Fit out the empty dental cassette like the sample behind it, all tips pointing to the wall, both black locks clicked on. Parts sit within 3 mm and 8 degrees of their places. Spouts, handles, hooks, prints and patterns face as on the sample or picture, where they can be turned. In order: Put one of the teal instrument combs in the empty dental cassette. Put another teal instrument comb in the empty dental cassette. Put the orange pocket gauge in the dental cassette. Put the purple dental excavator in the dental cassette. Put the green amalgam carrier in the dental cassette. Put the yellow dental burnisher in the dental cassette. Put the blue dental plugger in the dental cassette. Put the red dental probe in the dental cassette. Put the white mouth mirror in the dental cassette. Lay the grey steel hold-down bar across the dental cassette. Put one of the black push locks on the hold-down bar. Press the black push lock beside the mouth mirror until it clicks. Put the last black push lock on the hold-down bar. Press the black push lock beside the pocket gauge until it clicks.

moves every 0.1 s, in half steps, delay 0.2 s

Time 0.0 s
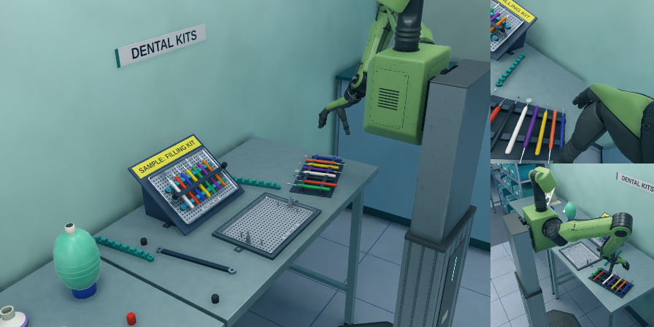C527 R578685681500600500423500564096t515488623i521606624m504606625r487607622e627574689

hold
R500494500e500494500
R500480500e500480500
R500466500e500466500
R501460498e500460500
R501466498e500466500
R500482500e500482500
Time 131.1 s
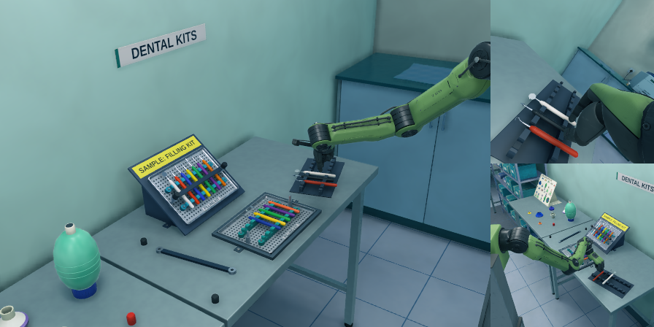C527 R561708647505599514533486593006t515532624i515562626m506544574r490540566e624656621

hold
R504512502499500502500t500498500i500501499 B500500500
R500528500497500501500
R501542498496500500500i500501500
R500548500495498502500
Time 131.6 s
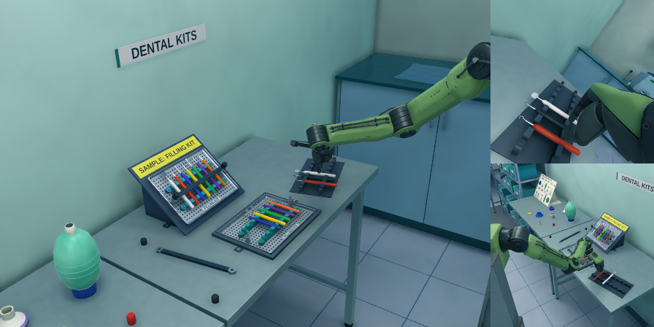C527 R561710647504599513533486593007t515531624i516562625m506544574r490540566e624656620

R502546501495498502500
R502538501495500502500
R500528500
R499520497497500501500
R500510500
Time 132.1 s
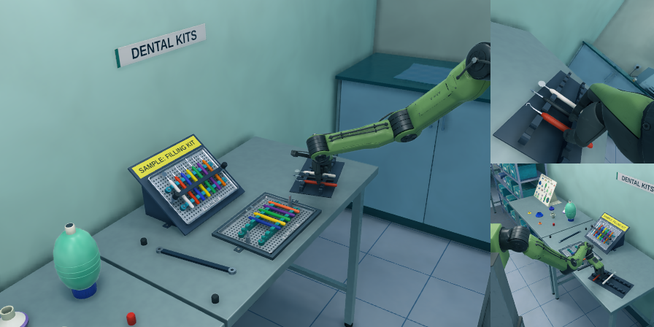C527 R561721647503600509533491594008t515530624i516563625m506544574r490540566e623658617

R500504500
hold
hold
hold
Rt500504500i500496500
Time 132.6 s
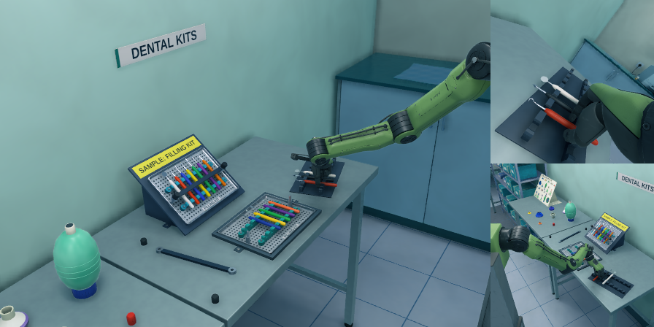C527 R561724646503600508533492594008t515530624i516563625m506544574r490540566e623659616

Ri500495500
Rt500504500i500495500
Rt501504500i501494500
Rt501499500i501494500
Rt501502499i501496498
Rt500507498i501493497m500500498r500501498
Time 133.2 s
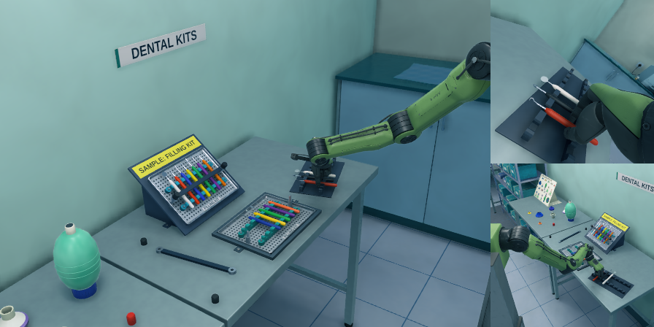C527 R561724646503600508533491594002t515533624i516558626m506544574r490540566e623659616

Rt501513496i502491496m500500497r500500497
Rm500500497
Ri501490497m500500497r500500497
Ri501490496m500500497r500500497
Rm500500497
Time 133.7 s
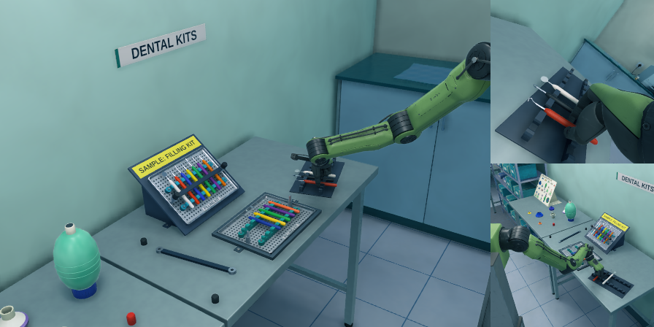C527 R561724646503600508533491594001t515535624i517556625m506544571r490540562e623659616

Ri502489496m500500497r500501497
hold
Rm500500497r500501497
hold
Rm500500497r500501498
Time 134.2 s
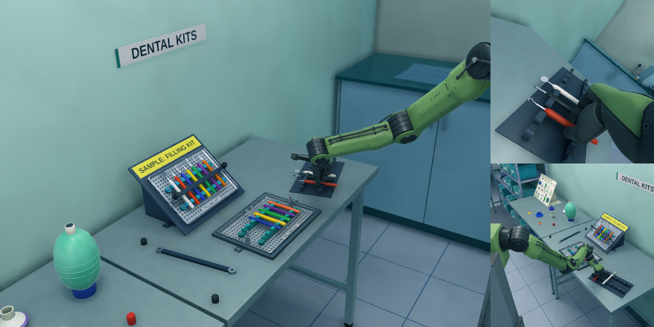C527 R561724646503600508533491594001t515535624i516556625m507544566r490541558e623659616

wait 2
R498490499m500501499r500501499
R498478499503500499500
R498462499504502500500
R501454498505508498500
R501458498503522497500
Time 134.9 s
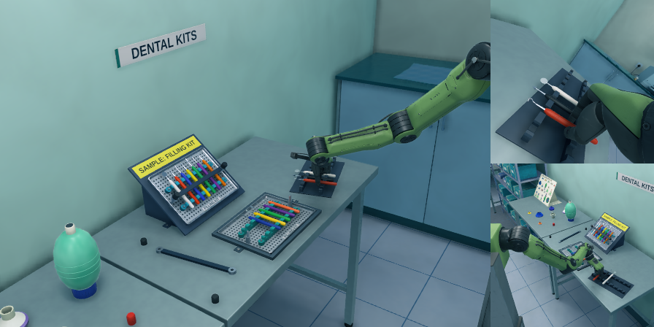C527 R560721646503600509533490594001t515535624i516556625m507545563r490543555e623658617

R503466499502536496500
R503476499502544496500
R505482498502548496500
R507484499503546495500
R508484497502542496500
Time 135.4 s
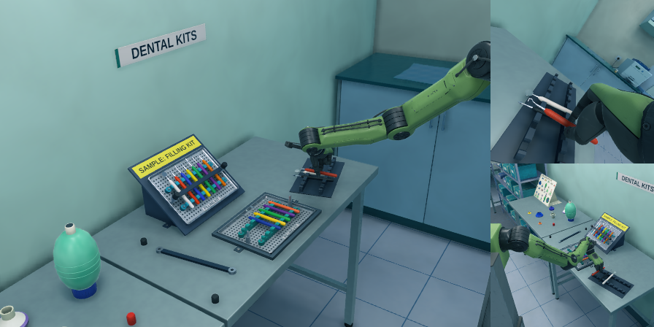C527 R561712646509599510557486581001t515535624i516556625m507545563r490543555e614653614

R508486497502534496500
R505490498502524496500
R503494499501512498500
hold
hold
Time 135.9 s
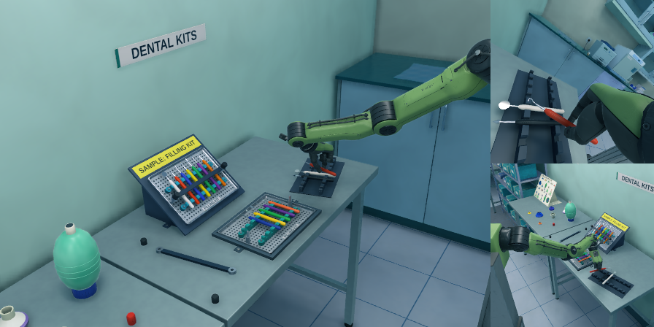C527 R563708646515599508579483560001t515535624i516556625m507545563r490543555e605647610

B501500501
B508500508
B522500521
R495502496 B537501537
B550502549
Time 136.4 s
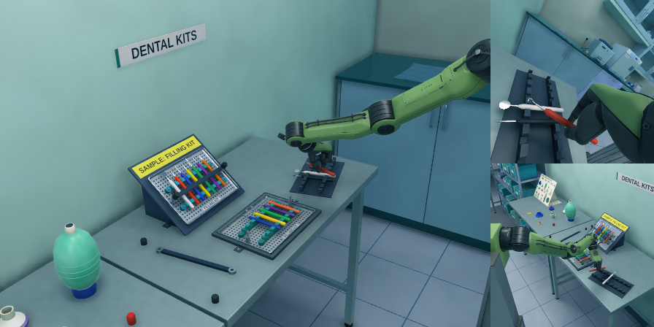C527 R558708642514599508577484561001t515535624i516556625m507545563r490543555e600647606

B557503556
R498500495 B560503558
B557503556
R504496500 B549502548
B538502537
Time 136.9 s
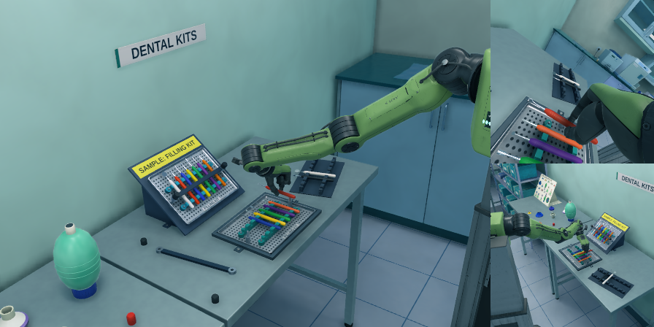C527 R514709598513599511563483575001t515535624i516556625m507545563r490543555e563647573

B524501523
R504498506
R505498509
hold
hold
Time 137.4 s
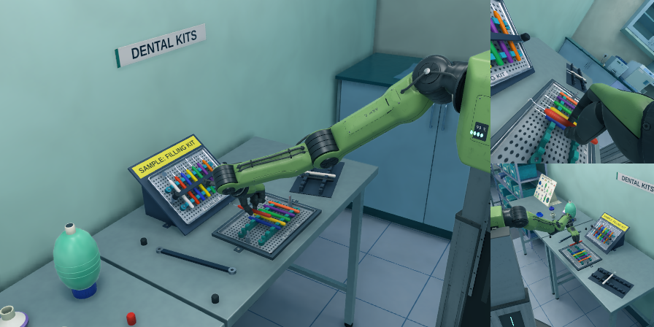C527 R500708580512598512558483580001t515535624i516556625m507545563r490543555e552647559

hold
hold
hold
hold
hold
